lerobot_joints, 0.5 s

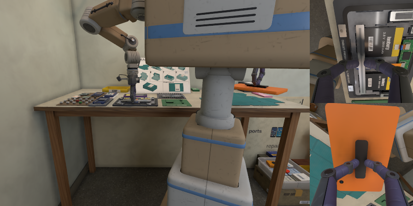R joints 112 19 -116 117 -64 9 36, 333 -165 939, 0 0 -100, -87 50 0, 10, tips 0 -13 144, 0 14 145. L joints 78 85 -111 129 -63 -22 -28, 190 435 819, 0 0 -100, 92 40 0, 8, tips 0 13 131, 0 -12 131. Torso joints 524. Base. Camera -552 -9 1029, 89 38 -25, 39 -92 1
{"right_j1.pos": 111.5, "right_j2.pos": 18.7, "right_j3.pos": -116.2, "right_j4.pos": 116.7, "right_j5.pos": -64.2, "right_j6.pos": 8.7, "right_j7.pos": 35.6, "right_grip.pos": 8, "right_thumb_x.pos": 0.0, "right_thumb_y.pos": -12.7, "right_thumb_z.pos": 143.6, "right_index_x.pos": 0.0, "right_index_y.pos": 13.8, "right_index_z.pos": 144.9, "left_j1.pos": 77.8, "left_j2.pos": 85.4, "left_j3.pos": -111.0, "left_j4.pos": 129.0, "left_j5.pos": -62.8, "left_j6.pos": -21.8, "left_j7.pos": -28.2, "left_grip.pos": 6, "left_thumb_x.pos": 0.0, "left_thumb_y.pos": 12.7, "left_thumb_z.pos": 130.6, "left_index_x.pos": 0.0, "left_index_y.pos": -11.8, "left_index_z.pos": 131.2, "t1.pos": 523.8, "forward.pos": 0.0, "left.pos": 0.0, "turn_left.pos": 0.0}

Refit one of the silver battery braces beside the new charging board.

{"right_j1.pos": 111.6, "right_j2.pos": 18.5, "right_j3.pos": -116.2, "right_j4.pos": 116.4, "right_j5.pos": -64.2, "right_j6.pos": 9.0, "right_j7.pos": 35.5, "right_grip.pos": 0, "right_thumb_x.pos": 0.0, "right_thumb_y.pos": 22.9, "right_thumb_z.pos": 118.8, "right_index_x.pos": 0.0, "right_index_y.pos": -34.8, "right_index_z.pos": 103.2, "left_j1.pos": 76.0, "left_j2.pos": 84.3, "left_j3.pos": -111.9, "left_j4.pos": 127.2, "left_j5.pos": -60.0, "left_j6.pos": -22.6, "left_j7.pos": -29.6, "left_grip.pos": 0, "left_thumb_x.pos": 0.0, "left_thumb_y.pos": 5.2, "left_thumb_z.pos": 125.9, "left_index_x.pos": 0.0, "left_index_y.pos": -0.3, "left_index_z.pos": 124.0, "t1.pos": 523.3, "forward.pos": 0.1, "left.pos": -0.1, "turn_left.pos": 0.0}
